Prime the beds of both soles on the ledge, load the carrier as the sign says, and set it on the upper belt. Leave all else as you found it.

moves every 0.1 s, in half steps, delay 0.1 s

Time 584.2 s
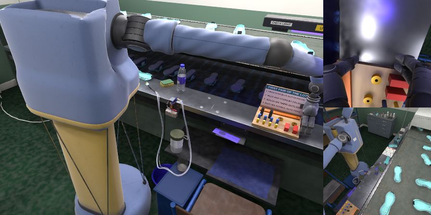C534 R711698495508600496456500410099t500438676i515560678m485561677e610572456

R452496526
R444496531
R440498536
R436498538
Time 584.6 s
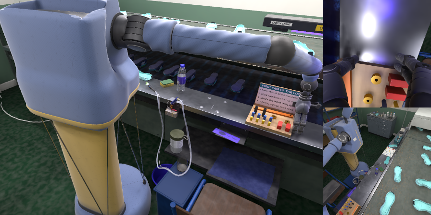C534 R702697501508600496456500410100t500438677i515560678m485561678e609568451

R434496537
R434498537
R434498537
R433496539
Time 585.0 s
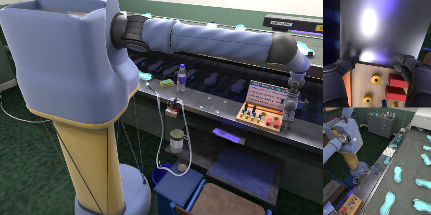C534 R689698509509600496456500410100t500438677i515560678m485561678e608565447

R439496537
R442496537
R448496529
R455498524
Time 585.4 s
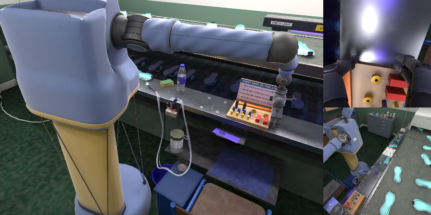C534 R677698517509600496456500410100t500438677i515560678m485561678e607564445

R467498519
R476496514m500500499
R485496506t500500499
hold
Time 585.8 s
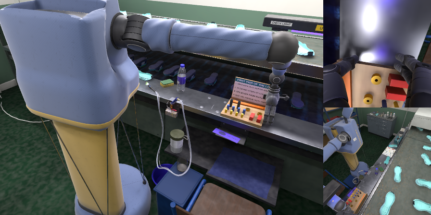C534 R670698521508600496456500410100t500438677i515560678m485561678e607563445

hold
hold
R495496502
R491496504
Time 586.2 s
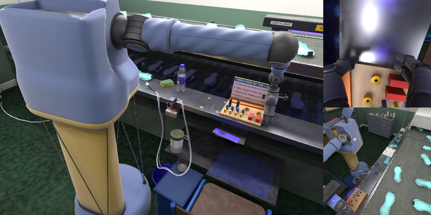C534 R669698522508600496456500410100t500438676i515560678m485560678e607563445

R488496505t500500501
R487496507m500500501
R487496507
R485498508
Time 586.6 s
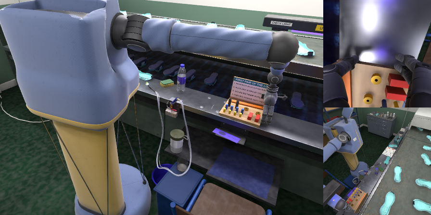C534 R668698522508600496456500410100t500438677i515560678m485561678e607563445

R485498508m500499500
R485498508
R487496507
R487496507
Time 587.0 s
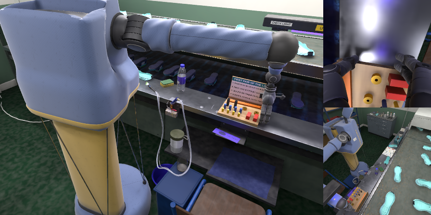C534 R666698524508600496456500410100t500438677i515560678m485561678e607563445

R487496507
R487496507
R485496508
R485496508
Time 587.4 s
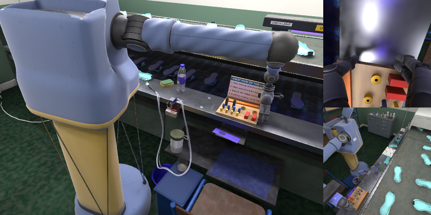C534 R664698525508600496456500410100t500438677i515560678m485561678e607563445

R488496505t500500499
hold
hold
hold
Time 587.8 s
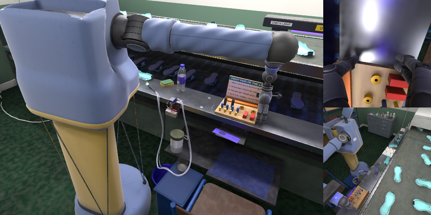C534 R662698526508600496456500410100t500438676i515560678m485561678e607563445

R495496502
R491496504
R485496508t500500501
R478496511
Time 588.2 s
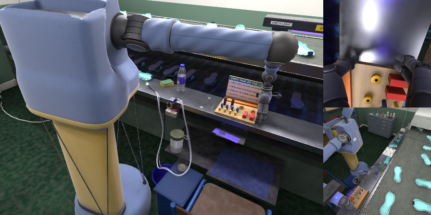C534 R661698527508600496456500410100t500438676i515560678m485561678e607564445

R471496516
R464496519
R457498525
R451498528
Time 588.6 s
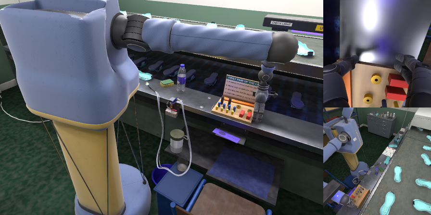C534 R657698530508600496456500410100t500438677i515560678m485561678e607564446

R443496533
R440496536
R439496537
R437496536
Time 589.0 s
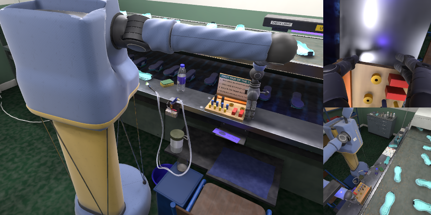C534 R646698537508600496456500410100t500438677i515560678m485561678e608565448

R437498536
R437498536
R441496534t500500499
R446496532
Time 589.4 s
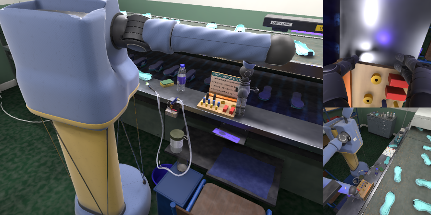C534 R634698544508600496456500410100t500438677i515560678m485561678e609568451

R452496531
R457496525
R465496518t500499500
R472496514
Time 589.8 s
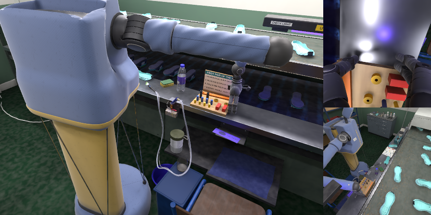C534 R624698551508600496456500410099t500438676i515560678m485561678e610571455

R481496510
R487496507
hold
Rt500499501
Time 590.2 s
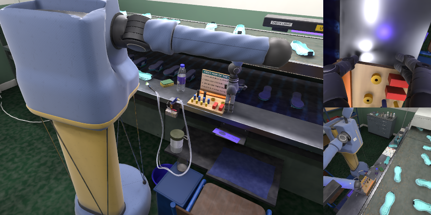C534 R620698553508600496456500410100t500438676i515560678m485560678e611572457

hold
hold
R506490494
R517482486500502500500t500501500
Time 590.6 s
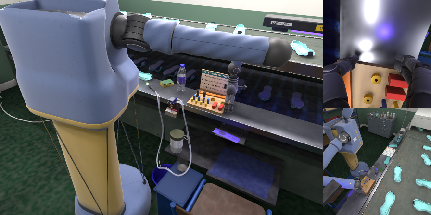C534 R620698553508600496456500410100t500437677i515560678m485560678e611572457

R530470466500508500500
R537462445502516501500
R532466415504532502500
R522474389504550505500
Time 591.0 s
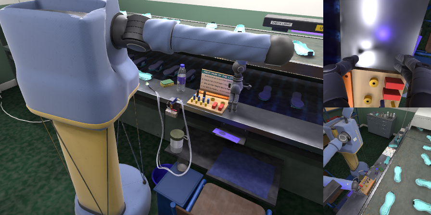C534 R626693547508600496451500413100t500438677i515560678m485560678e609567451

R511480374504560505500e462434407
R508482372504562505500
R507488370504564505500
R504492366504560505500
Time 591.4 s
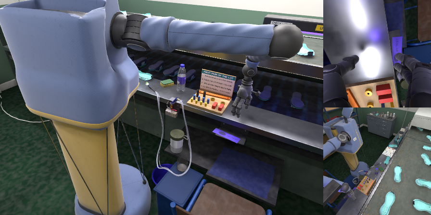C534 R629689523504600497421501439100t500438677i515560678m485560678e601553432

R503496372504556505500
R503502372503554504500e449450434
R501508373502552501500e449458438
R498512374502550501500e453468447
